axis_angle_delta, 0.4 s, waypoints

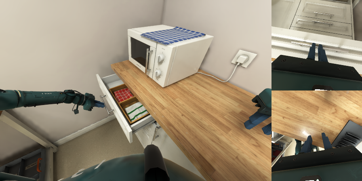R 310 -329 303, 1 0 -100, -25 -97 0, 34. L 522 304 46, 38 -62 -69, 85 53 -1, 11. Base. Head 8 42. Camera 111 12 585, 74 10 -67, 14 -99 0

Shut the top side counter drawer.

right position: 0.1 0.0 -0.1; rotation: 0.19 0.98 -0.04 0.1
left position: 4.4 -5.2 -0.3; rotation: -0.81 -0.59 -0.07 1.1; gripper: 1.2
base: 0.0 0.0 0.0
head: 0.1 -0.1
